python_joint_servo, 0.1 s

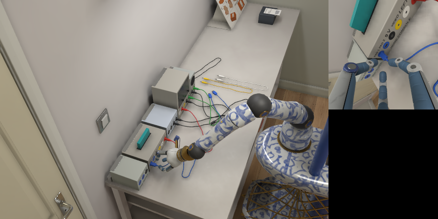R joints -54 46 -13 90 -68 25 -75, 610 368 911, 73 1 -68, -68 0 -73, 29, tips 0 -22 146, 19 11 146, -20 11 147. Torso joints 512. Base. Camera 68 1230 2287, 35 -61 -71, -90 -43 -8
arm.servo_j([-0.946, 0.795, -0.232, 1.575, -1.178, 0.438, -1.303])
arm.gripper.move(0.029)
arm.move_thumb(0.000, -0.022, 0.146)
arm.move_index(0.019, 0.011, 0.146)
arm.move_middle(-0.020, 0.011, 0.147)
torso.move(0.512)
base.move(0.000, 0.000, 0.000)

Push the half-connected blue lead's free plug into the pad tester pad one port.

arm.servo_j([-0.946, 0.794, -0.231, 1.577, -1.178, 0.440, -1.303])
arm.move_thumb(0.000, -0.022, 0.147)
arm.move_middle(-0.020, 0.012, 0.147)
